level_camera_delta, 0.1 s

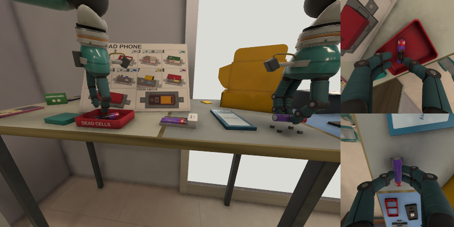R 295 93 260, 0 100 0, 14 0 99, 11, tips 0 -13 144, 12 15 146, -12 16 145. L -195 79 318, -16 97 18, 65 24 -72, 24, tips 0 21 145, 12 -20 146, -12 -20 146. Base. Head 4 18. Camera 133, 0 32 95, 100 0 0

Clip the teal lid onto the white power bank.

R492495502500500499489t500529482i500472486m500480492 L496497501499504500521t500513500i500486500m500486500 B500500500
